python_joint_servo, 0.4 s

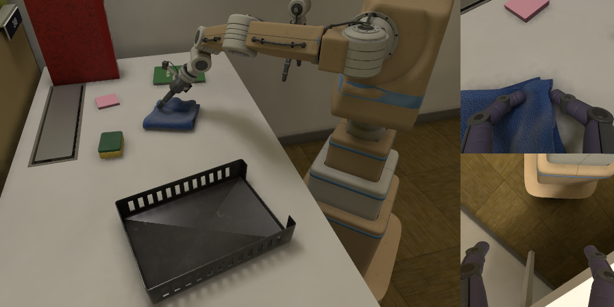R joints 99 20 -96 115 -85 3 95, 335 -155 73, 0 0 -100, 0 100 0, 126, tips 0 -74 146, 0 74 147. L joints 91 3 -124 44 -47 -14 -119, 664 228 25, 60 19 -78, 23 -97 -6, 34, tips 0 26 145, 0 -24 145. Torso joints 399. Camera -76 1031 672, 39 -67 -64, -86 -50 0
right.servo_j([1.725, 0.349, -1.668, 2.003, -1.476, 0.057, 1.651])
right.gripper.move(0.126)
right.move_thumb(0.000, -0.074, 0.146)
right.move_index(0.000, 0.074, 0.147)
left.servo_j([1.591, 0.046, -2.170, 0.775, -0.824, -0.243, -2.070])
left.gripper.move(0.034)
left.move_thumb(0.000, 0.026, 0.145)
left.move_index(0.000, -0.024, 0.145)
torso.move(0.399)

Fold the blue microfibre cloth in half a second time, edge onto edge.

left.servo_j([1.596, 0.072, -2.171, 0.805, -0.816, -0.250, -2.070])
left.gripper.move(0.000)
left.move_thumb(0.000, -0.001, 0.137)
left.move_index(0.000, 0.010, 0.133)
